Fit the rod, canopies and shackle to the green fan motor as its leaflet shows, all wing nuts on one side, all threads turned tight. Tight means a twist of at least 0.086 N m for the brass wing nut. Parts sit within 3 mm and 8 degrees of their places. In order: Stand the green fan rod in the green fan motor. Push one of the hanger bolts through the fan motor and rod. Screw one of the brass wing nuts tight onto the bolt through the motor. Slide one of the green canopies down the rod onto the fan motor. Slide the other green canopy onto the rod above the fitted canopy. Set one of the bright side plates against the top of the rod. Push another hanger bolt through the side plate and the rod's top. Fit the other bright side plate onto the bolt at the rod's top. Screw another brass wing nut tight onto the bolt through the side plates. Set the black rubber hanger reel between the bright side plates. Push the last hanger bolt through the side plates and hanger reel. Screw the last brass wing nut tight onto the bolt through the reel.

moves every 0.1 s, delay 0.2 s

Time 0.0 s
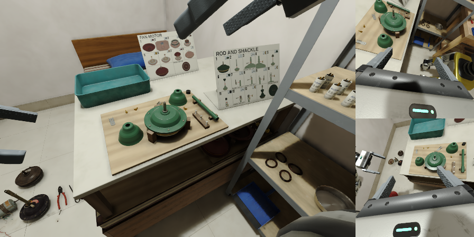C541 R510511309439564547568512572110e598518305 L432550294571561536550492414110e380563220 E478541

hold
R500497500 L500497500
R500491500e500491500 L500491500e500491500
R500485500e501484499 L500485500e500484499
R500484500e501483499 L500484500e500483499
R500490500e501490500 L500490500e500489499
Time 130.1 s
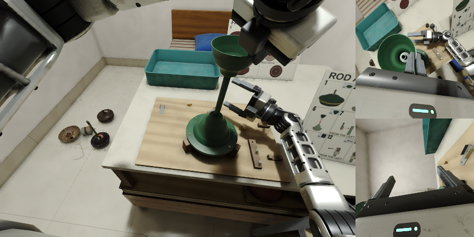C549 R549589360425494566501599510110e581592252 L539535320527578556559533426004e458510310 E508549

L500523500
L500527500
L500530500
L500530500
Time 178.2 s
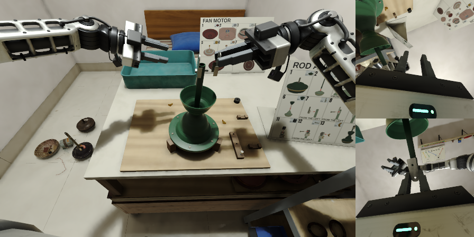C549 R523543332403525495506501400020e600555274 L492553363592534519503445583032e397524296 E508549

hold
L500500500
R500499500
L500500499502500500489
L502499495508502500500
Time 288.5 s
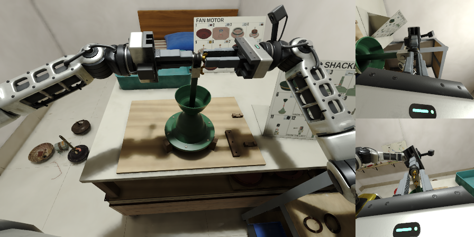C549 R516541332400500495495490599028e589572272 L508541332600500506500400491009e394552288 E508549

R500500500517500501500 L500501500441500497500
R500500500517500501500 L500501500441500497500
R499500500517499501500 L500501500440500497500
R500500500516499501500 L500500500440500497500
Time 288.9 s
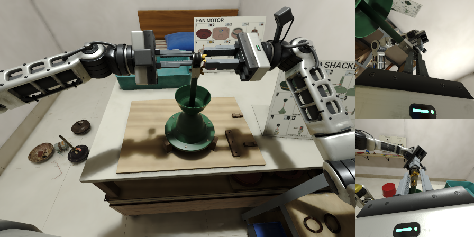C549 R516541332400500495495465593028e587573272 L508541332600500506496430571009e393545289 E508549

R500500500516500501500 L500500500440500497500
R497501500517500501500 L500500500441500497500
R494500500516500501500 L500500500445500497500
R496500500509500501500 L500500500465500498500
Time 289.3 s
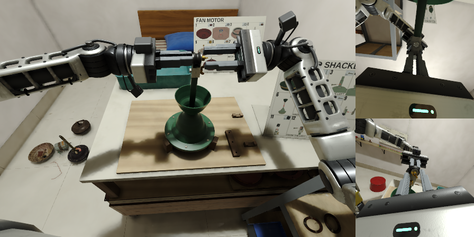C549 R515541332400500494495442582028e585574273 L508541332600501506494512599009e392538291 E508549

L500500500487500499500
hold
R500500500500500500500
R500500500500500500472
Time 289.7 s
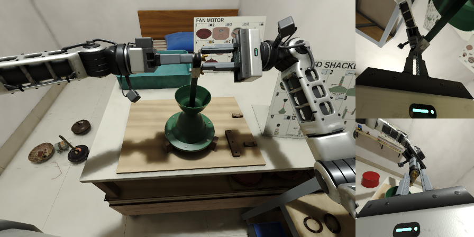C549 R514541332400500494495436577028e584574273 L508541332600500506495542590009e392536291 E508549

hold
hold
hold
R500500500499500500500 L500500500504500500500
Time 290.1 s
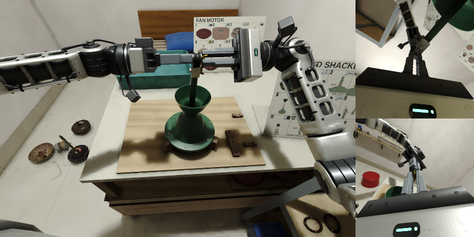C549 R514541332400500494495436577010e584574273 L508541332600500506495542591009e392536291 E508549

R500500500493500499500 L500500500525500502500
R500500500487500499500 L500500500547500503500
R500500500484500499500 L500500500557500503500
R500500500483500499500 L500501500559500503500
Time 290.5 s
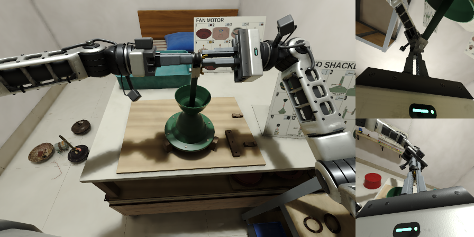C549 R514541332400500494495441581010e585574273 L508541332600501506494518598009e392537291 E508549

R500500500483500499500 L500500500560500504500
R500500500483500499500 L500500500560500504500e502510499
R500500500483500499500 L500500500560500504500
R500500500483500499500 L500500500559500504500
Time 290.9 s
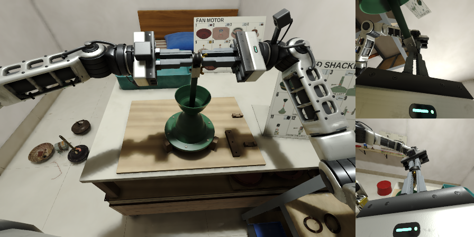C549 R514541332400500494494466594010e587573273 L508541332600500506496427569009e393544290 E508549

R500500500483500499500 L500500500559500504500
R500500500483500499500 L500500500560501503500
R500500500483500498500 L500501500560501503500
R500500500484500498500 L500501500560500503500
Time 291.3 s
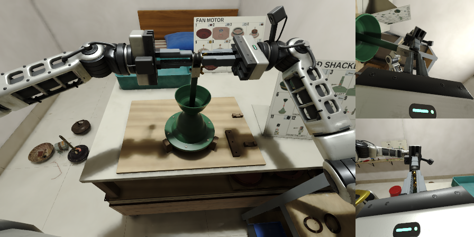C549 R514541332400499494494488599010e588572273 L508541332600501506501400498009e393549289 E508549

R500500500484500499500 L500500500559500504500
R500500500483500499500 L500500500559500504500
R500500501483501499500 L500500500560500504500
R500500500483500499500 L500500500560501503500
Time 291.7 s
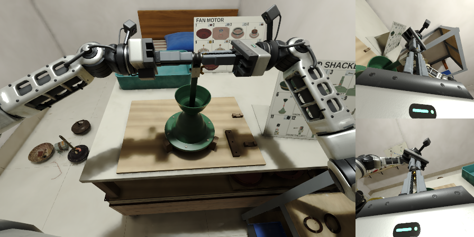C549 R514541332400500494494513599010e589571273 L508541332600501506505438422009e396557287 E508549

R500500500483500499500 L500500499560501504500
R500500500483500499500 L500501500559500503500
R500500500484500499500 L500501500559501503500
R500500501484500499500 L500500500560501504500
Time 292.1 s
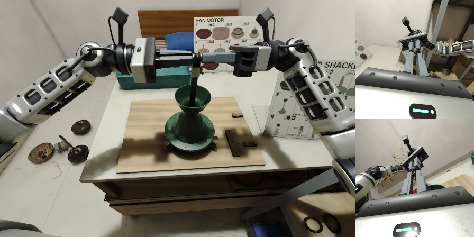C549 R514541332400500494494538592010e591570273 L508541332600501506506522403009e400565286 E508549

R500500501483500499500 L501501500560500504500e509512498
R500500500484500499500 L501500500556500503500
R500500500490500499500 L500501499535501502500
L500501500513500501500
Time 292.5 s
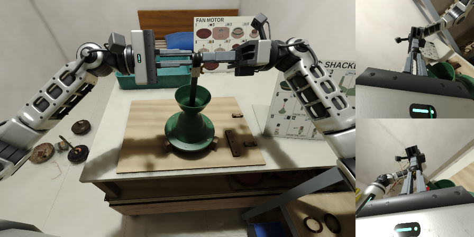C549 R514541332400500494495560580010e592568273 L508541332600500506503589455009e405571285 E508549

hold
hold
R503500500507500501518 L500500500475500499500
R505500500514500501500 L500500500450500497500
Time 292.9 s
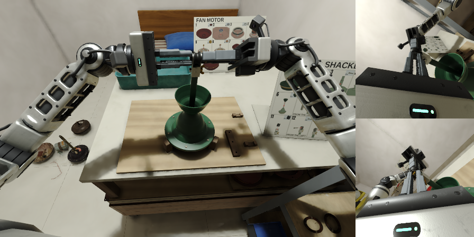C549 R514541332400500494495564576010e593567273 L508541332600500506502597475009e406573284 E508549

R504500500517500501500 L500500500440500497500
R502500500517500501500 L500500500440500497500
R500500501517500501500 L500501500440500496500
R500501500517500501500 L500501500440500496500
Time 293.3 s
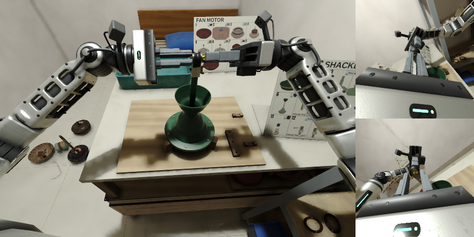C549 R515541332400500494495548588028e592568272 L508541332600501506504559420009e403569285 E508549

R500500500517500501500 L500500500440500497500
R500500500517500501500 L500500500440500497500e489479504
R500500500517500501500 L500501500440500497500
R500500500517500501500 L499501500440500497500
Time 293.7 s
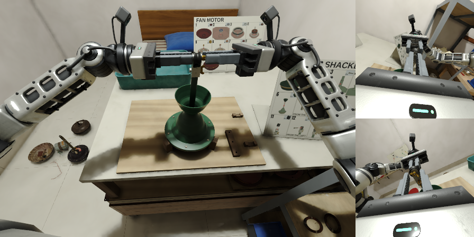C549 R515541332400500494494524597028e591570272 L508541332600500505505475403009e399563286 E508549

R500500500517500501500 L500500500440499497500
R500500500516500501500 L500500500440500497500
R500500500516500501500 L500500500440500497500
R500500500517500502500 L500500500441500497500
